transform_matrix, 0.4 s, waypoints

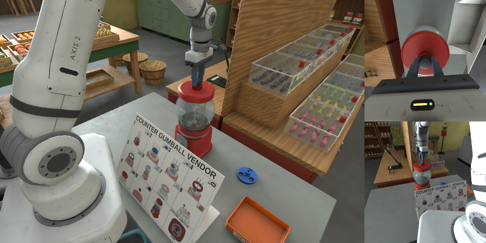R 541 245 367, -1 1 -100, -89 -46 0, 32. Base. Camera 191 -361 722, 34 70 -63, 91 -42 2
matrix: 0.459 -0.888 -0.008 0.541 -0.888 -0.459 0.005 0.245 -0.008 0.004 -1.000 0.367; gripper: 0.032
base: 0.000 0.000 0.000

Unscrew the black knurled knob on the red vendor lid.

matrix: 0.994 -0.112 -0.004 0.539 -0.112 -0.994 0.006 0.246 -0.004 -0.005 -1.000 0.367; gripper: 0.000
